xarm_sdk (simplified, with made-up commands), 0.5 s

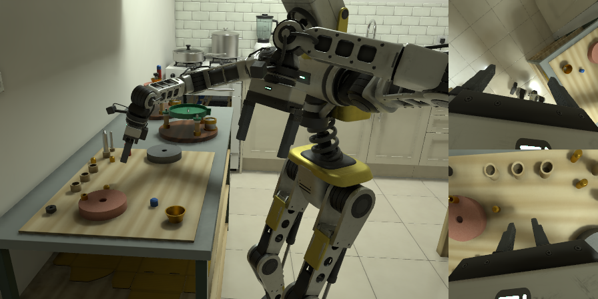R 562 -279 94, 33 -10 -94, -30 -95 0, 34. L 396 280 311, 30 7 -95, 21 -98 0, 110. Base. Camera 776 880 575, -41 -83 -37, -90 44 2
right.set_servo_cartesian([562.4, -279.3, 94.0, -180.0, -20.0, -17.7])
right.set_gripper_position(263)
left.set_servo_cartesian([395.7, 280.2, 311.2, -180.0, -18.0, 12.0])
left.set_gripper_position(850)
base.move(0.0, 0.0, 0.0)

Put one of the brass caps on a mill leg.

right.set_servo_cartesian([614.9, -222.3, 69.5, -179.8, -21.5, -10.5])
